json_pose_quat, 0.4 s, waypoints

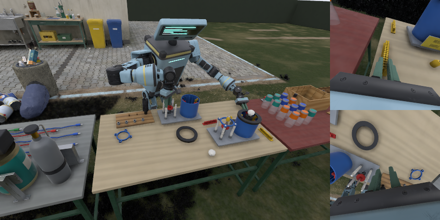R 413 -309 270, 1 0 -100, 25 -97 0, 23. L 639 451 29, 80 -37 -47, -42 -91 0, 13. Base. Camera 1024 -860 833, -61 53 -59, 63 78 4
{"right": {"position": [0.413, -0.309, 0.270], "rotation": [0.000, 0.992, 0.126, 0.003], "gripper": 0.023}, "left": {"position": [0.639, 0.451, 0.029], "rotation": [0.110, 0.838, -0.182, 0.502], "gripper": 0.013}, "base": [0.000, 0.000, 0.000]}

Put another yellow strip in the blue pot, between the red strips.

{"left": {"position": [0.635, 0.442, 0.071], "rotation": [0.097, 0.835, -0.212, 0.499], "gripper": 0.009}}
